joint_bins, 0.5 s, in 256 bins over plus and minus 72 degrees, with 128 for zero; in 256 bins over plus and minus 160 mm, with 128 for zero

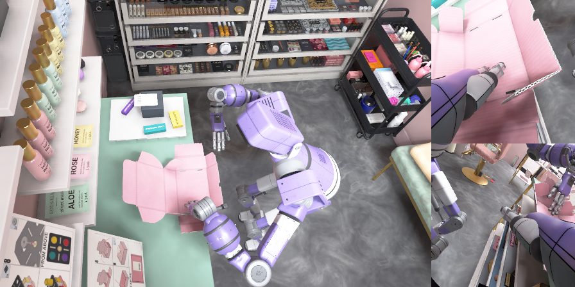R joints 5 48 37 131 102 -96 -63, 276 -284 820, 2 10 -100, 8 99 10, 28, tips 55 104 75, 26 140 101, 4 153 102, -17 145 97. L joints 92 48 -54 119 79 -94 -12, 433 154 851, -9 36 -93, -26 89 37, 30, tips 55 -104 74, 27 -143 97, 4 -154 102, -17 -145 98. Torso joints 322. Base. Camera 566 588 2180, -17 -51 -84, -98 18 8

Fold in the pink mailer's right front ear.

149 138 102 128 123 139 142 75 128 128 128 128 128 128 128 128 128 128 128 128 128 128 128 128 128 128 128 38 128 128 128 128 128 128 128 128 128 128 128 128 128 128 128 128
